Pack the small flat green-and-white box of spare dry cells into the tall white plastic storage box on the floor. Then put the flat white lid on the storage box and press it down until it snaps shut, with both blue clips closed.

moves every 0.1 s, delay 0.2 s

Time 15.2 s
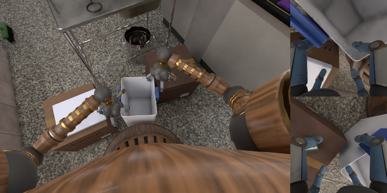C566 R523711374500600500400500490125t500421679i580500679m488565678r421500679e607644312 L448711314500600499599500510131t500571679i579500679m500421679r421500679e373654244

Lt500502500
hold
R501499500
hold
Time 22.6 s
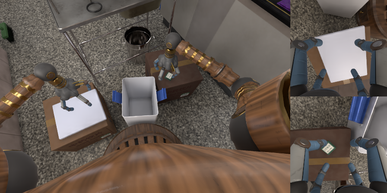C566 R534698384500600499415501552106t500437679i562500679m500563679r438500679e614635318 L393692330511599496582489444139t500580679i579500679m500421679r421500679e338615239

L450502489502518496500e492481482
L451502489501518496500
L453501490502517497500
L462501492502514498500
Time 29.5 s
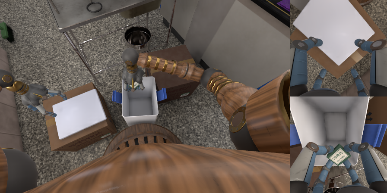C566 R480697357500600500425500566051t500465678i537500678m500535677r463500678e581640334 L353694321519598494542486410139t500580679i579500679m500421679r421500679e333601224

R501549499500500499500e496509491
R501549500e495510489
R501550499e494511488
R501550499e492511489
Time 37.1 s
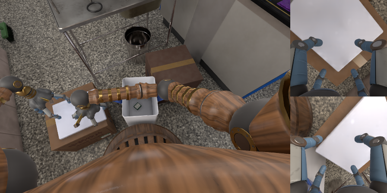C566 R412709311482598506458486590140t500420679i579500679m499579679r420500679e527648324 L353709321519598493542486410139t500580679i579500679m500421679r421500679e336608226

R499511500e499502497 L501511499
R496504502e495498500 L505504498
R492500502 L509500497500500500500
R490499502 L511499496
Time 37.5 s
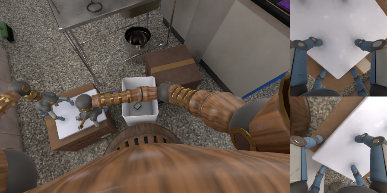C566 R412718312481598507458486590140t500420679i579500679m499579679r420500679e528649321 L353718321519598493542486410139t500580679i579500679m500421679r421500679e338612228

R491494502 L509494497
R493486501m501501499r504502500 L504486498
R495476500 L502476499
R497464500m501500500r508504501e494490510 L502465500m503505500r505501500e492483498
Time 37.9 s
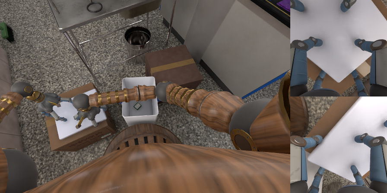C566 R408718313481598507458486590141t500419678i579500679m499579679r415498678e524648322 L357718320519598493542486411143t500580679i580500679m498417678r417499679e338613226

R498457500r510504500e494487513 L502457500m504506501e490479498
R500454501t500502501r511505501e493487513 L503454500m505506501r507502501e491479497
R504456503500498500500t500503501i496500500m500496500r507503501e497488513 L508457499500499499500m505507501r508502501e493482497
R513464507500495500500t500507500i490500500m500490500r512502501e507491513 L516465499500496499500m505508500r509502501
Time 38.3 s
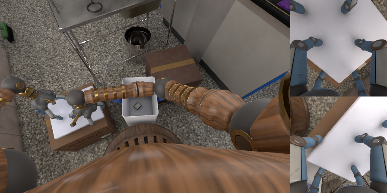C566 R407704313481598507458486590142t500419678i579500679m500580679r414498678e522644326 L356704320518598494542486410143t500580679i580500679m498417678r416499678e335606224

R522475513500493500500t500512499i483500499m500483499r519502500e519495513 L525475499499493499500m505508500r510502500
R532487518500490500500t500513499i484500499m500484499r521502500e531500512 L535486499499491499500m505509500
R539494521500487500500t500508500i494500500m500495500r515501501e540502511 L543494498500489499500r510502500
R542498523500486500500t500505500i503499501m499505501r511499501e543501510 L548498498500487499500m505510500r511503500
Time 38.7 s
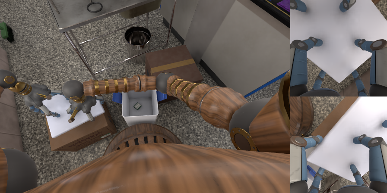C566 R411690315481598506454486588134t500420679i574500679m500574679r414498678e527641331 L360690319518598495547487413143t500580679i580500679m499417679r417499679e333600222

R541499523500486500500t500502500i509499501m499511501r508498501e542498510 L549498498500487499500
R540499523500486499500t500502500i511500500m499508500r507499500e540496509 L549498498500487499500m505511500r512502500
R540499522500486499500t500502500i508500500m500505500r506501501e539495508 L550499498500487499500r512502500
R540499522500486499500t500502500i503500500m500503500r506502501e539493507 L551499499500487499500
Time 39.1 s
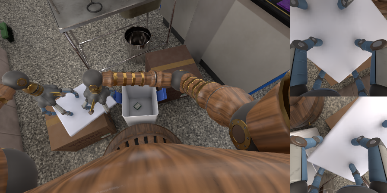C566 R428688324479598502439485577127t500421679i567500679m500568679r414499679e546642335 L377688319519598498563487423142t500580679i580500679m500418679r418500679e335606221

R539499522500486499500t500502500i502500500r505503501e538491507 L552499499500487499500m503511500
R539499521499486500500t500501500m500503500e537490506 L552499499500487499500m502511500r511501500
R538499521499487500500e537489505 L552499499500487499500
R537498521500486500500 L553499499500487499500m501510501
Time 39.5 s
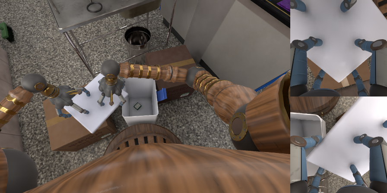C566 R448688335480598498422485560137t500419679i576500679m500575679r412497679e564640338 L399688318518598502579487440141t500580679i580500679m502419679r420501679e339615224

R537498520500486500500t500504501i498500501m500498500r510503501 L554499500500487499500
R537499519499486500500t500506501i495500501m500495500r513504501 L554499501501487499500m500510501r511499501
R536499518499486499500t500507500i493500500m500493500r515504501 L554499501501487500500m500510500
R535499518500486500500t500508500i493500500m500493500r516504501 L554498501500487500500
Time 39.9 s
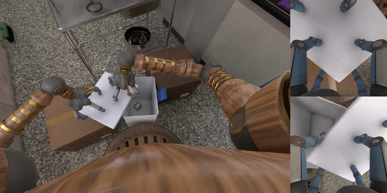C566 R464688345480598494411485543140t500418679i576500679m500577679r411497679e581635339 L421688318518598506590486458140t500580679i580500679m502420679r420502679e347628230

R534499518500486500500t500505500i498500500m500498500r513502501e528483502 L555498501500487499500m500510500r511498500
R534499517500486500500t500503500i501500500m500502500r510501501e525482503 L556499502501487499500
R534499517500485500500t500502500i503500500m500504500r509501501 L556499503501487499500r512498500
R533499516500485500500t500502500i504501500m500505500r508501501 L556499504500486500500
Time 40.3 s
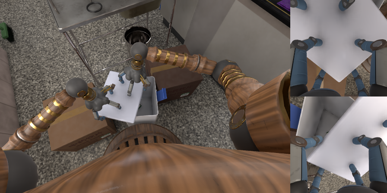C566 R480688354482598490404485524131t500420679i571500679m500570679r412499679e594628339 L442688319516598510596487477140t500580679i580500679m501420679r420501679e359642240

R530501514500487500500t500501500i504500500m500504500r507502500 L553500504500487500500
R526504511500489500500i503500500m500504500r507503500 L546504503501490499500m500511499r512498499
R519508507499491500500 L534508502501492499500m499511499
R510511503499494500500i502500500r507503501 L520511501
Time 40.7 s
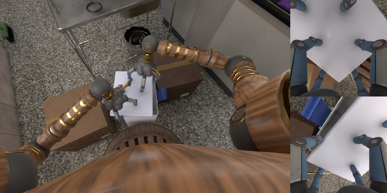C566 R495689362485598487401485504137t500419679i575500679m500575679r411498679e604622338 L465688320513598513599487498141t500580679i580500679m501420679r420501679e380657251

R503510500i499500500m500499500r509503501 L509510501501499500500
R500505498t500504500i498500500m500497500r511503501 L503505501m499511500r512497500
Rt500506500i494500500m500494500r515504501 L501501501r512496500
Rt500508500i492500500m500492500r517504501
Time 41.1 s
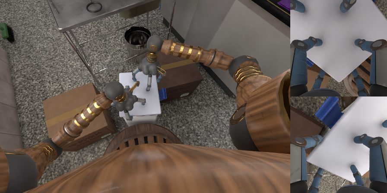C566 R500693365486598485401485495139t500418679i576500679m500577679r410498678e607621337 L475693320512598514599487505140t500580679i580500679m501420678r420501679e388661253

Rt500506500i495500500m500496500r514503501 Lm498512500
R498501496t500503500i501500500m500501500r510502501 L500501501
R499505495500500500500t500502500i504500500m500505500r508501501 L500505501r512496500
R499510494500501500500t500501500i505500500m500506500 L499510500500502499500
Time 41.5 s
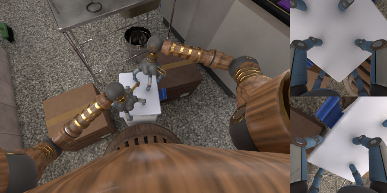C566 R500693365486598485401485495131t500420679i571500679m500571679r412499678e607621337 L475693320512598514599487506141t500580679i580500679m500419678r420501679e388661252

R499514493500501500500t500501500r507501501 L499513500
R499514494t500501500i503500500e499504497 L499515500
R499513496500500500500t500501500m500502500r506502501 L500513500501501500500m498513501
R499512497t500502500i501500500m501500500r508503501 L500512501
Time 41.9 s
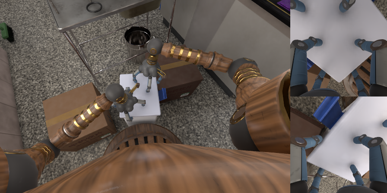C566 R501697364486598485401485497137t500419679i575500679m500575679r411499679e607623335 L474697320513598514599486504141t500580679i580500679m500419678r420501679e386660251

R499512496t500504500i497500500m500497500r510502501 L500512501r513496500
R499515496t500506500i495500500m500495500r512501501 L500514501i499500501m498514500r512495500
Ri494500501m500494500r513501501 L500514502
R498512496 L500511502i498499501
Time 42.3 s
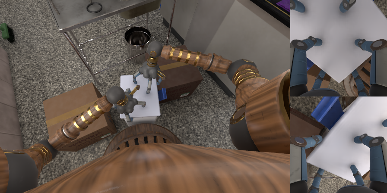C566 R501701365486598485401485497139t500419679i577500678m500577679r411499678e606624336 L474701321513598515599486504141t500580679i581500678m501420679r420501678e384659251

R498505496i494500501m500495500r511500501 L501505502i498499502m497513501
R498500495t500505500i495500501 L501499502
R498495495t500504500i496500501m499496501r510501501 L501495502t500498500i497498502r512494501
R499492495i497500501m500498501r509501501 L500493501t500499500
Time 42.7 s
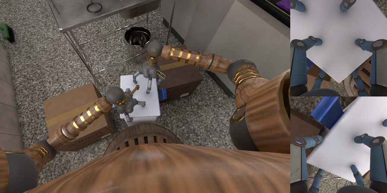C566 R501701365485598484401485498138t500420679i577500678m501577678r412499678e606624336 L474701321513598516599486504141t500581679i581501678m501420678r420501678e384659251

R499493496t500503500i500500501m500501500r508501501 L500493500
Rt500502500i502500500m500503500r508501501 Li500500499
Ri502500500r507502501 Lt500501500i501501499
Rt500502500i502500499m500502500 Lm498515499r514497499
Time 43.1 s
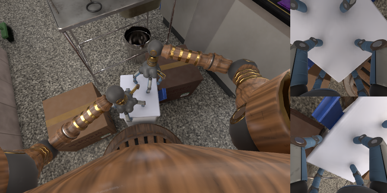C566 R501699363486598485401485497136t500419679i574500679m500574679r411499678e607624335 L474699320513598515599486504141t500579679i578499680m500419679r419499679e384659251

R499499499t500501500i501500500r504501500 L499499500t500506500i507501500m498509500r508497500
R502503502i499500500m500499500r501500500 L497503497t500506500i507500500m498508500r507497500
R508504507501500500500t500499500i500500501m500499500r499500500 L492503491499501500500m498507500r505497500
R517499514502501502500t500497500i502500500m500502500r496499500 L483498485498501499500m498505500
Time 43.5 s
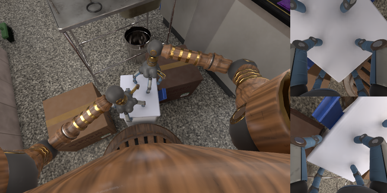C566 R501699364486598485401485497138t500419679i576500679m500576679r411500679e607624335 L474699320513598515599486503144t500583679i582500679m500419679r419499679e384659251

R523495516503502505500t500494500i509500500m500510500r494500500 L477495484497502495500m500499500r498500500
R525494508505503509500t500496500r497500500 L475495493494503490500m501491500r492503500
R524494498507505513500i507500500r500501500e540508456 L476495504492505487500m502490500r491503500
R523495492508506515500r503501500e542507448 L478495511492506486500
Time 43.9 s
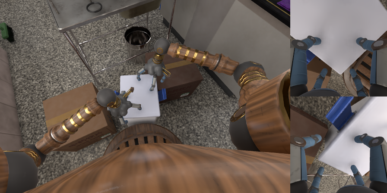C566 R508699370480597489402480499147t500415679i581500679m500581679r407499679e613623331 L467699314519598511598481501142t500586679i585500679m498424679r422497679e375655245

R521496485507506514500r505501500e539504446 L480495518493506486500
R517498472504507512500r505500500e535500448 L483498529496506487500
R514500462502507510500r505500500e530502445 L486500538498507489500
R510501458501507509500e523506442 L490501542499507491500
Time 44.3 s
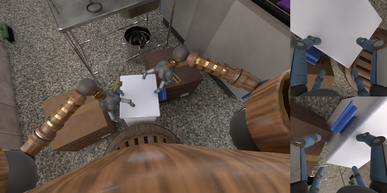C566 R517697365460592502408460504152t500414679i585500679m500585679r410500679e630626310 L458697320539592499592461496151t500586679i585500679m500415679r415500679e368650240

R503499463500506508500 L497500536500506493500
R490496478 L509498521500503496500
R480494491499501501500 L519494508e507502516
R477490497 L522490503
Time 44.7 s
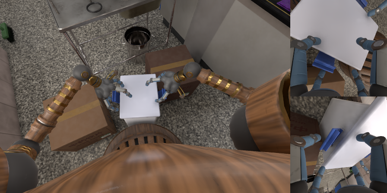C566 R520697351450586508415449511152t500414679i585500679m500586679r414500679e640628286 L455696335550586492586450488151t500586679i585500679m500415679r415500679e370650251

R478487497500500499500 L521488501501500501500
R477487497t500507501 L522487499501500501500
R477489498t500508501 L523489499m503512501
R478494498499500500500t500510502 L522494500m504514502
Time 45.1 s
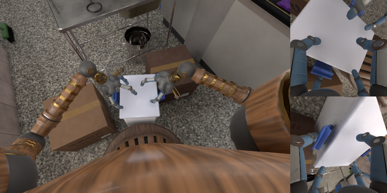C566 R511692348450586508414450512158t500408678i585500679m500586679r414500679e637631289 L464692338549587492586450488161t500586679i585500679m497405678r415500679e373651258

R479498498t500511502 L521498500m504516502
R479500498 L521500500m504516502
R478501497500500503500t500514502 L522501499m506522503
R479502497t500520502 L521501499m507529504
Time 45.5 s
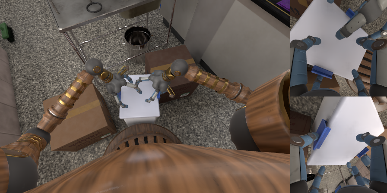C566 R504690348453588507413452512161t500405678i585500679m500586679r414500679e631634297 L472690339547588492587452489166t500585679i585500679m496400676r415500679e377652263

R481503497t500527503 L519502498m508538506e506504501
R484503497t500531504 Lm509545507
R487503496t500537504 Lm510551507
Rt500541504 Lm510556506
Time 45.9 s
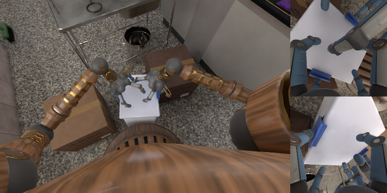C566 R500689348456590507411456512171t500395675i585500679m500586679r414500679e626636302 L476690339544589493589455490177t500586679i585500679m494389672r415500679e379652268

Rt500545503 Lm511561505
Rt500548503 Lm512565504
Rt500551502 Lm513568503
Rt500553501 L513501497501503492500m513568501
Lm514568501
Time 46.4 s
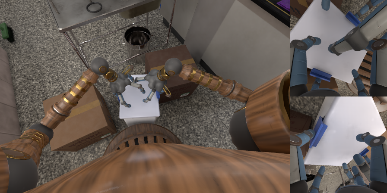C566 R500690348457590507411457511169t500398676i585500679m500586679r414500679e626636303 L475690339543590493589456490174t500586679i585500679m495392673r415500679e379652268

Rt500551500 Lm515568500
L514501497m516568500
Lm516568500
Lm517568500
hold
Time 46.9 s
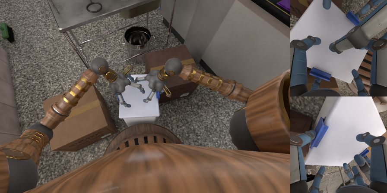C566 R501690348457590507411457512166t500400677i585500679m500586679r414500679e626636302 L475690339543590493590456491174t500586679i585500679m497392673r415500679e378652268

hold
hold
R486501496t500548500i502500500m500502500r499500500 L514501496t500503500i505500500m513564502r495500500
R494500496t500543502i508500500m500507500r493500500 L506500496t500510500i511500500m513560505r489500500
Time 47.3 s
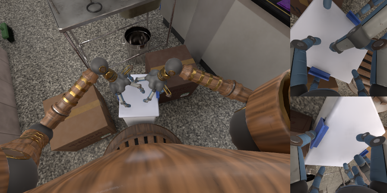C566 R501690348457590507411457511166t500400677i585500679m500586679r414500679e626635302 L475690340543590493590457491174t500586679i585500679m502392673r415500679e378652268

R504500496t500537504i513500499m500513500r488500500 L495500495t500515500i515500499m512554507r484500499
R518499497t500528506i516500500m500516500r484500500e521495469 L481499495501504492500t500516500i517500499m511544510r482500499
R530496499499502506500t500511507i518500500m500518500r482500500 L469496494501504494500t500512501i515500500m510533510r485500500
R537486501499502501500t500502505i512500500 L463487494501503498500m507519507r491500500
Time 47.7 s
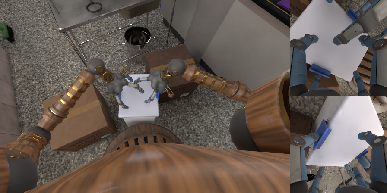C566 R504690347455589507412454511163t500413680i595500679m500595679r405500679e629634300 L471690338545589493589455490174t500598679i598500679m507404679r402500679e377651265

R540477502499501496500t500484501r494500500 L460477495501502504500t500505499m502501503e476483494
R538470503498500493500t500476496 L461469496501501508500t500503499m490470496e474478504
R534467503498500491500t500474493 L466466497501500509500m488465493e475476510
R525473502499500492500t500482494 L475473498501500508500m488470492e474473512
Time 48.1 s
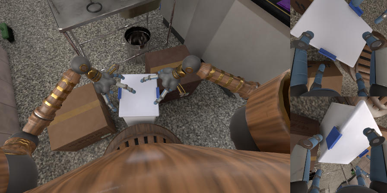C566 R520683348456590507411456513178t500413685i610500679m500610679r390500679e640626291 L454683337543590494589457487162t500608679i610500679m515426687r390500679e368647259

R516482502499500494500 L484483498500501505500m493484494e475471512
R508491501t500497499 L492492498500501503500e485481508
R502497500 L497498499500500501500m498497499e495494503
hold
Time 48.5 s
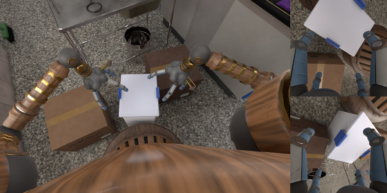C566 R530673349466594506407465514196t500391679i610500679m500610679r390500679e646615295 L444673336534594495593466486195t500610679i610500679m501392679r390500679e357636263

hold
L500499499
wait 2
L499500499
hold
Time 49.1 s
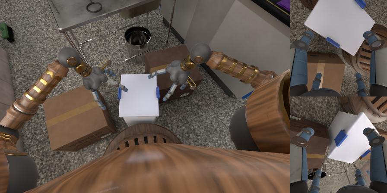C566 R530673349466594505407465514196t500390679i610500679m500610679r390500679e646614296 L444672336533594495593466486195t500610679i610500679m500390679r390500679e356634263

hold
hold
hold
hold
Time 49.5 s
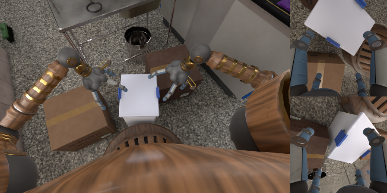C566 R530673349466594505407465514196t500390679i610500679m500610679r390500679e646614296 L444672336533594495593466486195t500610679i610500679m500390679r390500679e356634263

hold
hold
hold
hold
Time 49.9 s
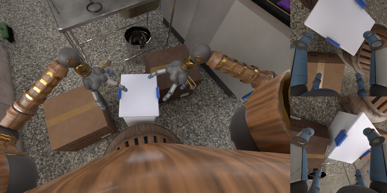C566 R530673349466594505407465514196t500390679i610500679m500610679r390500679e646614296 L444672336533594495593466486195t500610679i610500679m500390679r390500679e356634263

hold
hold
hold
hold
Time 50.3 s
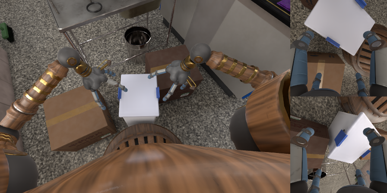C566 R530673349466594505407465514196t500390679i610500679m500610679r390500679e646614296 L444672336533594495593466486195t500610679i610500679m500390679r390500679e356634263

done
